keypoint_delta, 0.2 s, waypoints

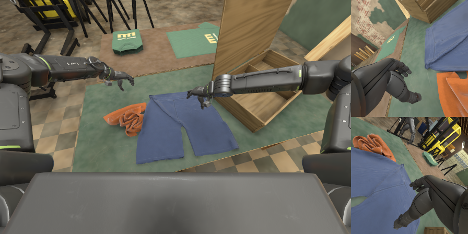R 103 494 374, 0 100 0, -70 0 71, 81, tips 12 -11 103, 18 89 104, 3 90 105, -11 90 102, -24 88 86. L -285 515 505, 0 100 0, -71 0 -70, 53, tips 13 -6 105, 18 -72 105, 3 -72 105, -11 -73 102, -23 -74 92. Base. Head 0 60. Camera 668, 0 87 50, 100 0 0

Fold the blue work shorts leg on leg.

R501529499500499501500499501t500500500i500500500m500499500r500500500l501500500 L500528500503500504496500498t500500500i500500500m500500500r500500500 B500500500
